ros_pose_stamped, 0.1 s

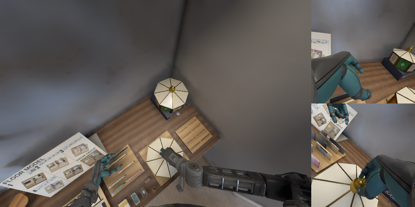R 189 -67 951, 3 4 -100, 76 65 5, 19, tips 15 30 123, 24 65 125, 6 63 124, -10 40 62. L 199 215 988, 27 -69 -67, -93 -36 0, 32, tips 15 -14 124, 15 -79 126, 6 -44 74, -10 -40 66. Base. Head -7 69. Camera 216 -7 1739, 36 -4 -93, -12 -99 0
right_pose: {position: {x: 0.1887, y: -0.0667, z: 0.9514}, orientation: {x: 0.416, y: 0.909, z: 0.023, w: 0.004}}
right_gripper: {position: 0.0185}
right_thumb: {thumb_x: 0.0153, thumb_y: 0.0304, thumb_z: 0.1235}
right_index: {index_x: 0.0237, index_y: 0.0654, index_z: 0.1249}
right_middle: {middle_x: 0.0065, middle_y: 0.0625, middle_z: 0.1236}
right_ring: {ring_x: -0.0096, ring_y: 0.0404, ring_z: 0.0619}
left_pose: {position: {x: 0.1995, y: 0.2153, z: 0.9878}, orientation: {x: 0.754, y: -0.515, z: 0.336, w: 0.231}}
left_gripper: {position: 0.0324}
left_thumb: {thumb_x: 0.0148, thumb_y: -0.0142, thumb_z: 0.1244}
left_index: {index_x: 0.0151, index_y: -0.0792, index_z: 0.1257}
left_middle: {middle_x: 0.0063, middle_y: -0.0440, middle_z: 0.0745}
left_ring: {ring_x: -0.0098, ring_y: -0.0400, ring_z: 0.0659}
base: {forward: 0.0000, left: 0.0000, turn_left: 0.000}
head: {pan: -0.118, tilt: 1.200}

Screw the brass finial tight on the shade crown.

right_pose: {position: {x: 0.1901, y: -0.0638, z: 0.9524}, orientation: {x: 0.474, y: 0.880, z: 0.027, w: 0.004}}
right_gripper: {position: 0.0037}
right_thumb: {thumb_x: 0.0168, thumb_y: 0.0491, thumb_z: 0.1177}
right_index: {index_x: 0.0224, index_y: 0.0548, index_z: 0.1223}
right_middle: {middle_x: 0.0063, middle_y: 0.0559, middle_z: 0.1218}
right_ring: {ring_x: -0.0096, ring_y: 0.0404, ring_z: 0.0589}
left_pose: {position: {x: 0.1995, y: 0.2157, z: 0.9879}, orientation: {x: 0.755, y: -0.515, z: 0.335, w: 0.231}}
left_thumb: {thumb_x: 0.0149, thumb_y: -0.0138, thumb_z: 0.1244}
left_index: {index_x: 0.0152, index_y: -0.0794, index_z: 0.1257}
left_middle: {middle_x: 0.0063, middle_y: -0.0440, middle_z: 0.0746}
left_ring: {ring_x: -0.0099, ring_y: -0.0399, ring_z: 0.0655}
